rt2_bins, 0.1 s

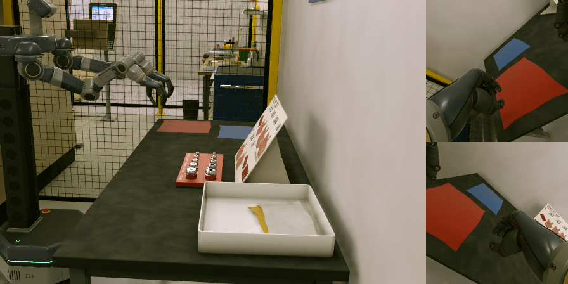R 669 -168 155, 20 1 -98, 98 7 20, 19, tips 15 30 124, 21 64 125, 4 64 125, -13 64 122, -27 66 110. L 669 44 155, 19 -1 -98, -98 6 -19, 19, tips 15 -30 124, 21 -63 126, 4 -64 125, -13 -64 122, -27 -66 109. Base. Camera 995 -2240 554, -3 96 -27, 100 4 2

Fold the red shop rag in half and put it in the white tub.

0 134 134 121 127 130 128 224 128 129 128 128 127 128 128 127 128 128 126 128 128 127 128 134 134 121 128 132 128 233 128 130 128 128 130 128 128 130 128 128 130 128 128 130 128 128 128 128
